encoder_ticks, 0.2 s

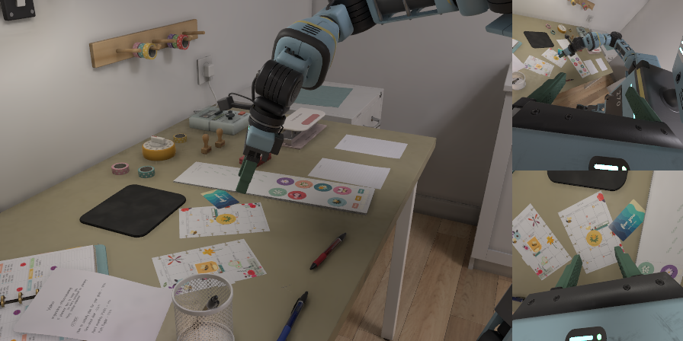R joints 77 67 -85 106 53 -63 -111, 476 -396 89, 31 -10 -94, -33 -94 -1, 60. L joints 95 35 -31 105 -56 86 6, 387 91 581, -18 -87 -45, -91 -2 41, 110. Torso joints 470. Camera 718 470 527, -27 -87 -42, -95 30 0
2928,2809,1086,3259,2648,1331,782,60,3130,2443,1699,3242,1413,3024,2113,110,470

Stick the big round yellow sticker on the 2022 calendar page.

2912,2849,1087,3343,2548,1330,866,60,3130,2443,1699,3241,1412,3024,2113,110,470
